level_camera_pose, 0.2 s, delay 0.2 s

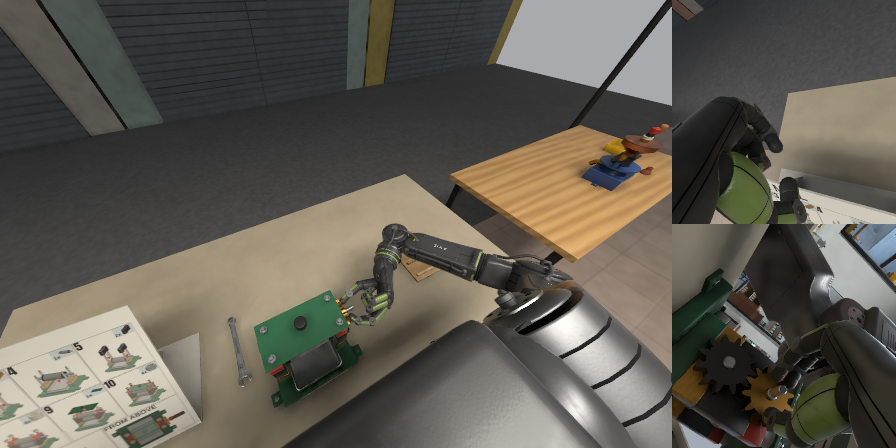R 28 496 201, -90 1 -44, 44 11 -89, 24, tips 14 25 124, 23 63 124, 6 65 124, -10 40 66, -21 40 59. L -481 263 107, -1 100 0, 88 0 -47, 14, tips 17 -26 106, 17 -68 107, 6 -43 74, -10 -40 66, -21 -39 59. Base. Head -28 47. Camera 1422, 0 73 68, 100 0 0
R507624300410501456544511411024t500500500i500500500m500500500r500500500l500500500 L380566277499600500588500453014t500500500i500500500m500500500r500500500l500500500 B500500500 E500500

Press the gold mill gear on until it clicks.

R506624299411501455545511411003t502519495i500497499m499495498r500500498l500500498 L379566276500600500588500453014i499500501 B500500501
